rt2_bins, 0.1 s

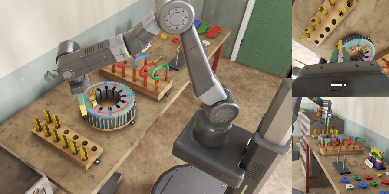R 524 266 180, 1 -9 -100, 78 -62 7, 13. Base. Camera -65 776 891, 37 -64 -67, -84 -54 5

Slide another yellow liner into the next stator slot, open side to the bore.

0 122 116 128 125 127 167 232 128 128 128
